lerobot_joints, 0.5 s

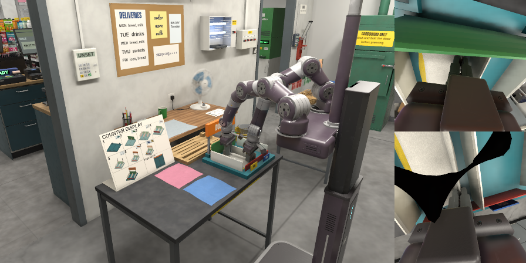R joints -41 39 68 58 -58 22 98, 371 -10 51, 23 -21 -95, -5 -98 20, 7. L joints -19 69 26 55 23 29 -2, 511 -8 52, 1 -20 -98, 0 -98 20, 8. Torso joints 851. Base. Camera -385 1319 832, 61 -70 -37, -76 -65 -1
{"right_j1.pos": -41.3, "right_j2.pos": 39.1, "right_j3.pos": 68.2, "right_j4.pos": 58.4, "right_j5.pos": -57.8, "right_j6.pos": 21.8, "right_j7.pos": 98.3, "right_grip.pos": 8, "left_j1.pos": -18.7, "left_j2.pos": 68.5, "left_j3.pos": 25.5, "left_j4.pos": 55.1, "left_j5.pos": 23.4, "left_j6.pos": 28.5, "left_j7.pos": -1.8, "left_grip.pos": 8, "t1.pos": 851.3, "forward.pos": 0.0, "left.pos": 0.0, "turn_left.pos": 0.0}

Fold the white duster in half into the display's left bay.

{"right_j1.pos": -42.4, "right_j2.pos": 36.3, "right_j3.pos": 65.9, "right_j4.pos": 62.0, "right_j5.pos": -54.2, "right_j6.pos": 21.8, "right_j7.pos": 95.9, "right_grip.pos": 5, "left_j1.pos": -17.6, "left_j2.pos": 64.1, "left_j3.pos": 26.5, "left_j4.pos": 58.8, "left_j5.pos": 21.4, "left_j6.pos": 28.4, "left_j7.pos": -0.9, "left_grip.pos": 6, "t1.pos": 851.3, "forward.pos": 0.1, "left.pos": 0.2, "turn_left.pos": 0.0}
